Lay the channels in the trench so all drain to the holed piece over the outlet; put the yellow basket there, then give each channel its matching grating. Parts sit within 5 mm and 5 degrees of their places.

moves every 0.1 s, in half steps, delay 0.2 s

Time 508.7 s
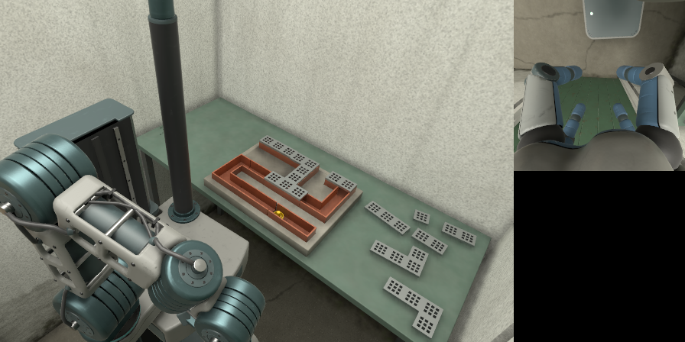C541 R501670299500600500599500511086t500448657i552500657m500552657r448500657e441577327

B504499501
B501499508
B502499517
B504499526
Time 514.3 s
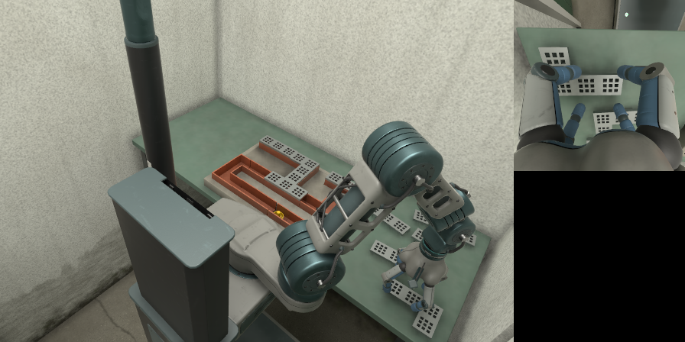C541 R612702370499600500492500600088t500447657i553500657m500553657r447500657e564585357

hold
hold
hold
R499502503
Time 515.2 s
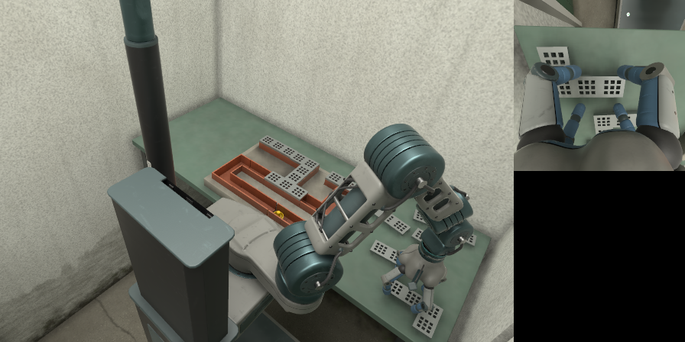C541 R612704370500600500491500600088t500447657i553500657m500553657r447500657e565586358

R500514500
R500508500t500505500i495500500m500495500r505500500
hold
Rt500505500i495500500m500495500
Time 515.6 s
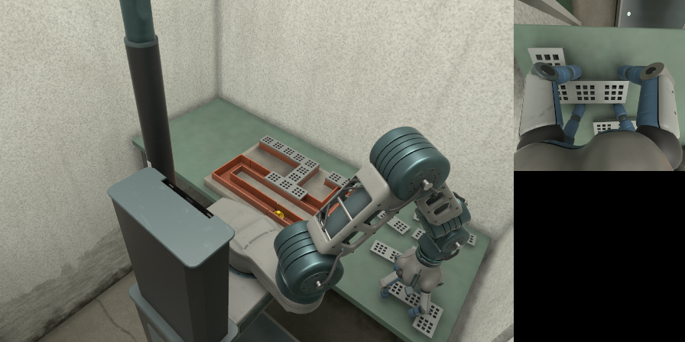C541 R612708370500600500491500600087t500447657i553500657m500553657r447500657e568587359

Rt500505500i495500500m500495500r505500500
Rt500505500i495500500m500495500r505500500
Ri495500500r505500500
Rt500507499i489500498m500489498r511500498
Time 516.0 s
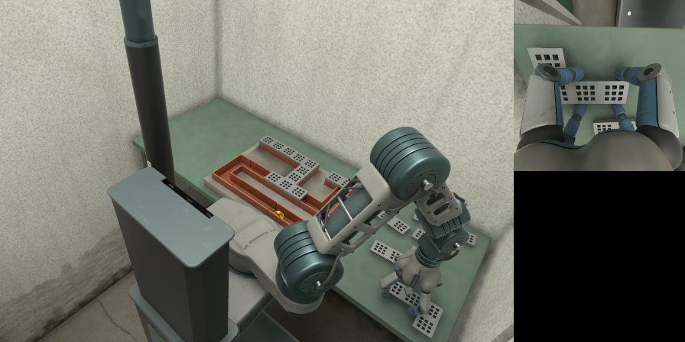C541 R612708370500600500491500600075t500453657i548500658m500547657r452500657e568587359

Rt500514496i478500494m500478494r522500494
R500500500t500519494i471500490m500471490r529500490
R498488501t500514496i477500493m500477493r523500493
R498472504500504500500t500511497i482500495m500482495r518500495
R491448523499514498500t500508498i486500496m500486496r514500496
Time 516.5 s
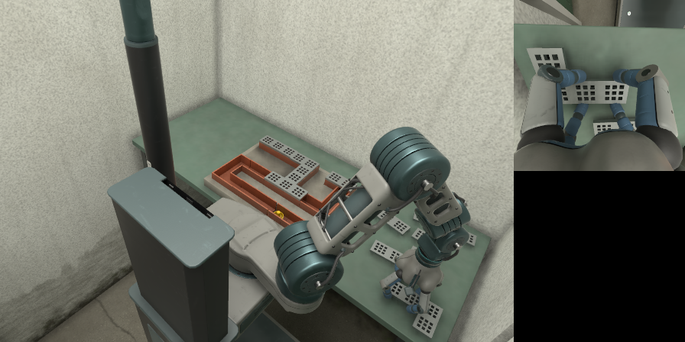C541 R612708370500600500491500600067t500457657i544500657m500543657r456500657e567587359

R482430545499528498500t500507499i488500497m500488497r512500497
R467424574500544500500t500506498i489500497m500489497r511500497
R455432596501558502500
R451456611498566501500t500506498
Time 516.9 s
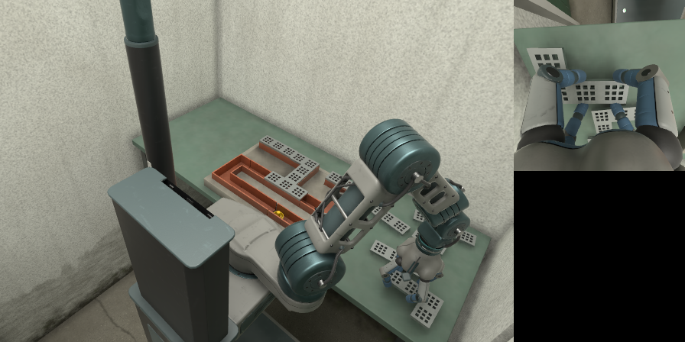C541 R609696376501600500506500600068t500457657i544500657m500543657r456500657e557581360

R448480618498566501500t500509498i485500496m500485496r515500496
R448494618501566502500t500511498i482500496m500482495r517500496
R447498616501566502500i482500495r518500495
R448500618500566500500e508504549
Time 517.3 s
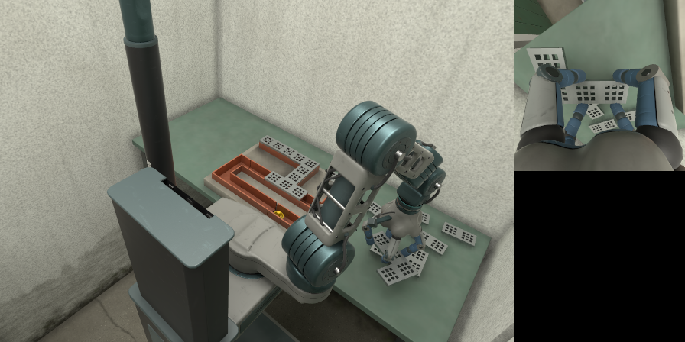C541 R599688400501600499551500586068t500457656i544500657m500543657r456500657e553578368

R446500619500566500500t500509498i484500496m500484496r516500496
R447498616503568501500t500508498i486500496m500486496r514500496
R448500615503566501500t500507498i488500497m500487496r512500497
R453500604501562502500i489500497m500488497r511500497
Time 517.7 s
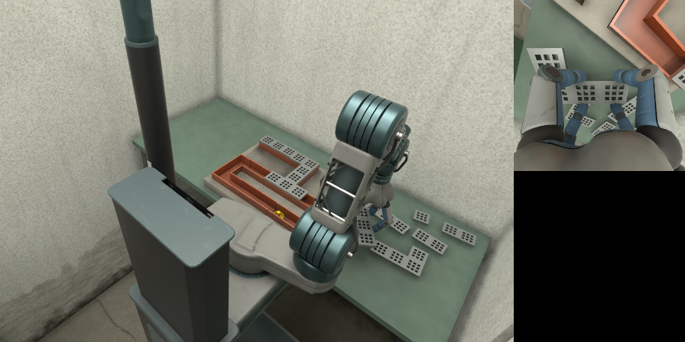C541 R587688424501600499586500552068t500457657i544500657m500543657r456500657e554579380

R461500587500554500500t500506498m500489497
R475500557500538500500t500508498i487500497m500487497r513500497
R487502528501520502500t500509498i485500496m500485496r515500496
R497502509501508502500t500511497i482499495m500482495r517499495
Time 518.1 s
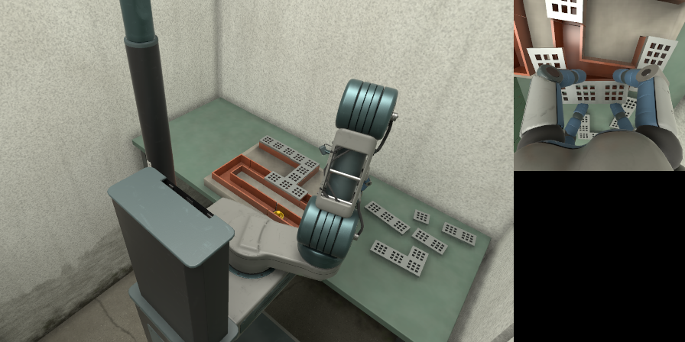C541 R578689445500600499599500512068t500457656i544500657m500543657r456500657e556581393

Rr518499495
Rr517499495
Rt500510498m500483495
hold
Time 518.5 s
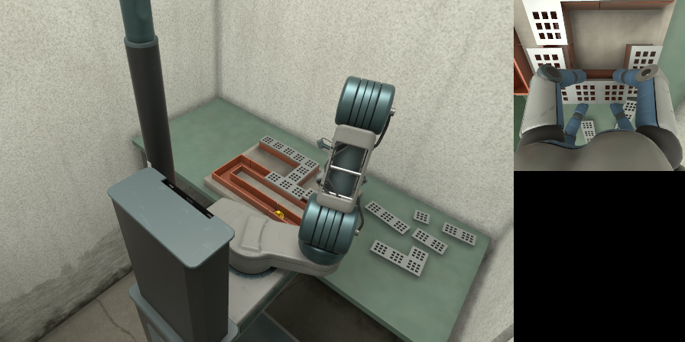C541 R577689447500600499600500506067t500457656i544500657m500543657r456500657e556581394

Ri483499496r517499496
hold
Rt500509498i485499496m500484496r515499496
Rt500508498i485499496m500485496r514499496
R499500498500502500500i487499497m500487497r513499497
R498502497i487499497r513499497
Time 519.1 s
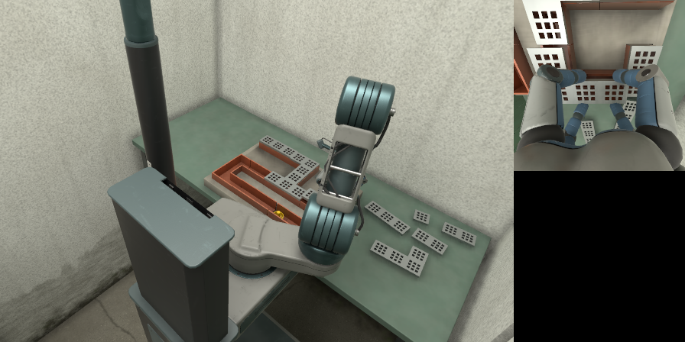C541 R577689447500600500600500506068t500457657i544500657m500543657r456500657e556581394

R498506497501502502500i487499497r513499497
R499510498i487499497r513499497
R502512499
R500510500
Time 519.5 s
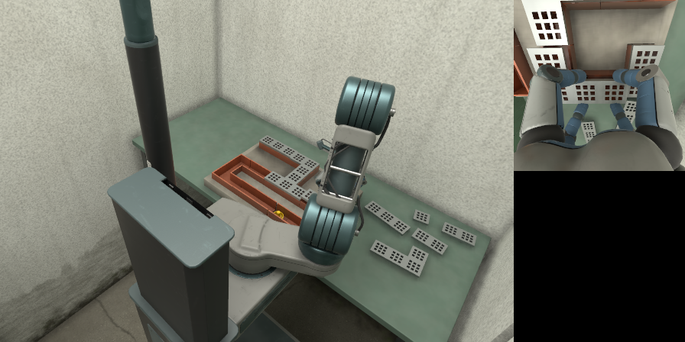C541 R577690447499600500600501505068t500457657i544500657m500543657r456500657e556581394

R500508500
R500506500
R501504502t500507499i488499497r513499497
R499502503i488499497r513499497
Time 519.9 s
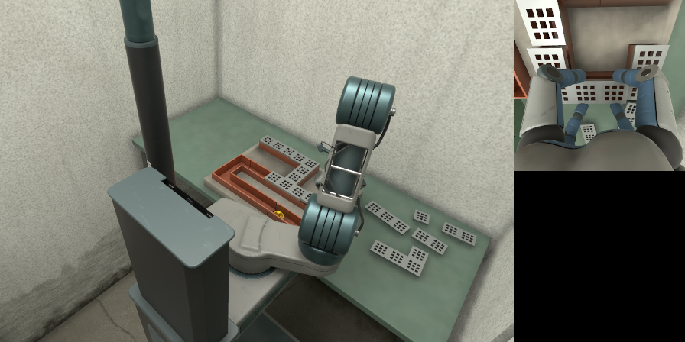C541 R577693447499600500600501505068t500457657i544500657m500543657r456500657e557581395

R501502504i488499497r512499497
R499504503i488499497m500488497r512499497
R500506500t500506498i489499497m500489497r511499497
R500506500t500505499i490499498m500490498r510499498
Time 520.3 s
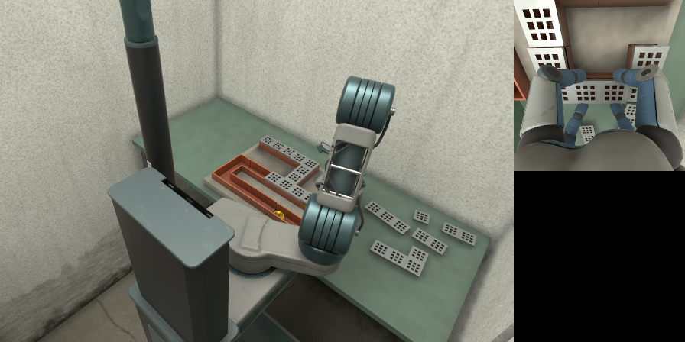C541 R577694447499600500600501505068t500457657i544500657m500543657r456500657e557582396

R500504500i491499498r509499498
Rt500506498i489499497m500489497r511499497
Rt500507498i489499497r511499497
Ri488499497m500488497r511499497
Rt500509498i486499496m500486496r514499496
Rt500510498i484499496m500484496r516499496
Ri484499496r516499496
Rt500507498i488499497m500488497r512499497
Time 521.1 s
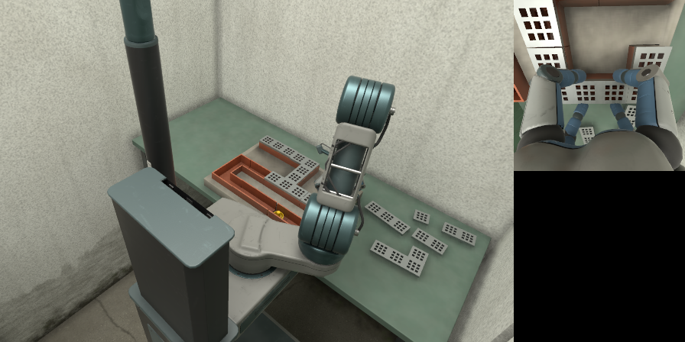C541 R577694447499600500600501505071t500455657i546500657m500545657r455500657e557582396

Rt500502499i496500499m500496499r504500499
Rt500499500i501500500m500501500r499500500
Rt500497500i503500500m500503500r497500500
Rt500495500i505500500m500505500r495500500
R500502500t500493500i507500500m500507500r493500500
Rm500507500
R500500500t500497501i503500501m500504501r497500501
R500496500
R500486500
